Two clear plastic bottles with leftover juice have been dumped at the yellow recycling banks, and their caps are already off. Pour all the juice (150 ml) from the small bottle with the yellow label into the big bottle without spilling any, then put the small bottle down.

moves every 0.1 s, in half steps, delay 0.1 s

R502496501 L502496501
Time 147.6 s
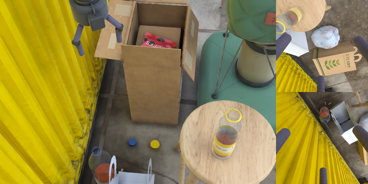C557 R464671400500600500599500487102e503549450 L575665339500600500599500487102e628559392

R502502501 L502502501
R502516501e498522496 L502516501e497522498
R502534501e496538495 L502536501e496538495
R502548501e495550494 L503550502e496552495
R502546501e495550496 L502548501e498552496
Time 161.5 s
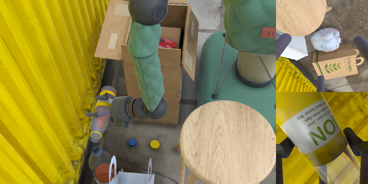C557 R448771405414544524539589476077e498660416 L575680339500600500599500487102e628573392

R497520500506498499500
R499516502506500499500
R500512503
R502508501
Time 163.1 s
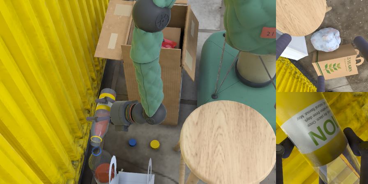C557 R447775406414544527540590482077e500664416 L575680339500600500599500487102e628573392

R500490500506500499500
R500490500506500499500
R501490498506500499500
R503490500506500499500
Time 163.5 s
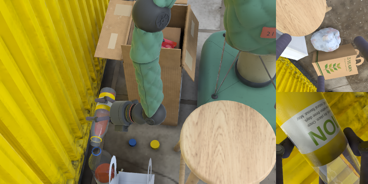C557 R447774405414544528541590485077e500664416 L575680339500600500599500487102e628573392

R502492501504500501500
R502492501504500501500
hold
R500492500503500500500
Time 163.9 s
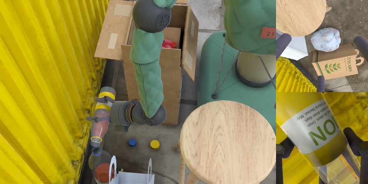C557 R447773405414543529541590488077e500664415 L575680339500600500599500487102e628573392

R500492500503500500500
R500492500503500500500
R500492500503500500500
hold
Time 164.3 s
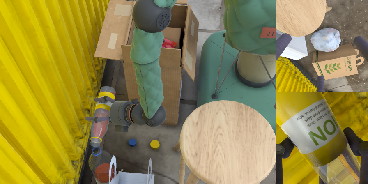C557 R447773405415543530541590489077e500664415 L575680339500600500599500487102e628573392

R502494501
R502494501503500500500
hold
hold
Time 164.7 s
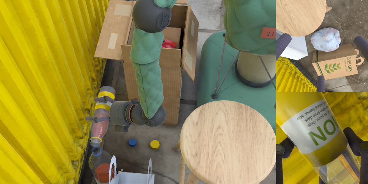C557 R447773405415542530541590490077e500664415 L575680339500600500599500487102e628573392

R502494501
hold
hold
R500494500502500501500
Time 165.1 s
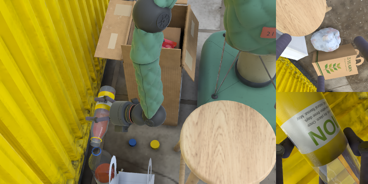C557 R447772405415542530541590490077e500663415 L575680339500600500599500487102e628573392

hold
R501494498
R503492500
R502492501501500498500
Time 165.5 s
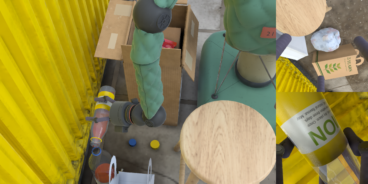C557 R447772405415542531541591491077e500664415 L575680339500600500599500487102e628573392

hold
R502494501503500500500
hold
hold
